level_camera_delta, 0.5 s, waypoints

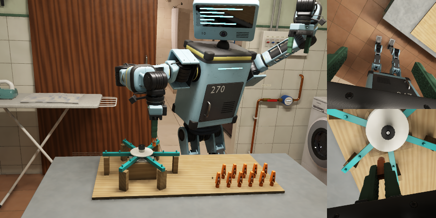R -21 392 1028, 1 100 0, -11 0 99, 11. L 639 72 1355, 0 100 0, -88 0 -48, 110. Base. Camera 1445, 1 27 96, 100 -4 0

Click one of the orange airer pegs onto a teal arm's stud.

R355500503500502501489 L500500500 B500500500
